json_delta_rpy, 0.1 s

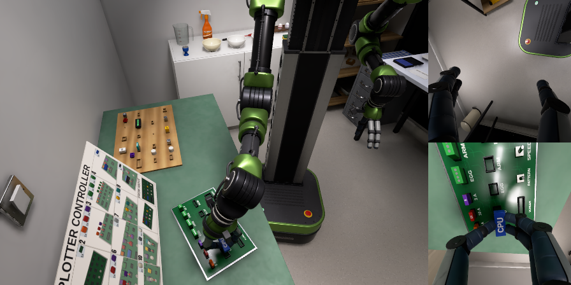R 670 -311 913, -5 5 -100, -57 82 7, 11, tips 0 -13 143, 12 15 146, -12 14 146. L 164 221 893, 37 0 -93, -93 0 -37, 126, tips 0 75 145, 12 -74 147, -12 -74 147. Base. Camera 970 -267 1594, -71 -12 -69, -13 99 -4

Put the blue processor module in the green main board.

{"right": {"position": {"x": 0.0, "y": 0.2, "z": -1.7}, "grip": 0.00, "thumb": {"thumb_x": 0.0, "thumb_y": -0.1, "thumb_z": 1.0}, "index": {"index_x": 0.0, "index_y": -0.1, "index_z": -1.0}, "middle": {"middle_x": 0.0, "middle_y": -0.1, "middle_z": -1.0}}}
